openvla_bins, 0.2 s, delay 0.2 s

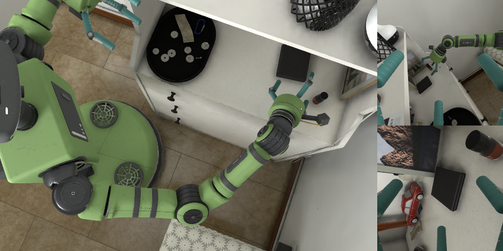R 319 -115 897, 49 -66 57, 54 74 40, 102. L -115 -202 625, 81 58 9, -58 81 -9, 102. Camera 957, -1 -18 -98

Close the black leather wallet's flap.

128 128 128 128 128 128 255 128 128 128 128 128 128 255
